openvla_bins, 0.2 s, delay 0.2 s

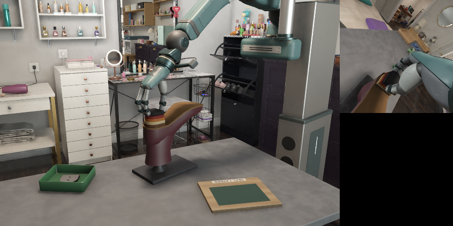R -53 -9 968, -1 96 27, -75 17 -64, 43, tips 14 14 124, 21 71 125, 4 73 125. Base. Camera 473, -1 -96 -26

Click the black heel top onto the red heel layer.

128 132 129 128 128 128 75 128 128 128 128 128 128 128 128 128 128 128 128
